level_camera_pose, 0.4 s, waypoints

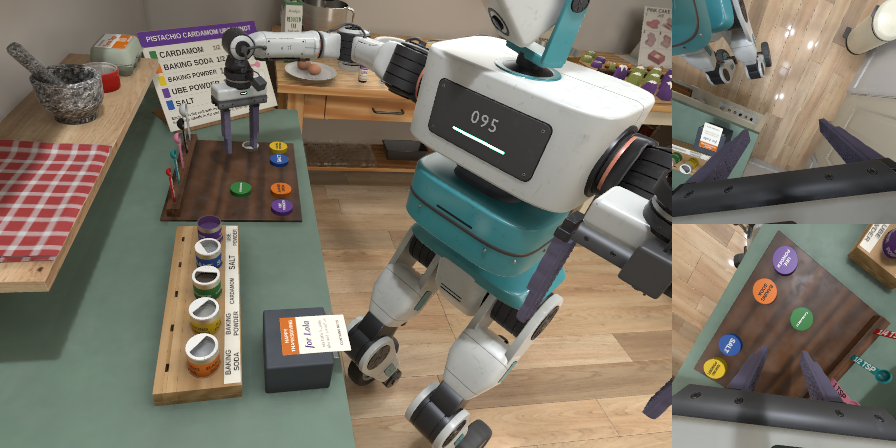R -188 578 1037, 1 100 -1, -82 0 -57, 61. L 304 353 273, 0 100 0, 64 0 -76, 128. Base. Camera 684, 7 62 78, 99 -11 0
R453645509501600499418500443061 L576588318500600500564500424128 B500500500

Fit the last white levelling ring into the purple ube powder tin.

R453656549500600499417500445061
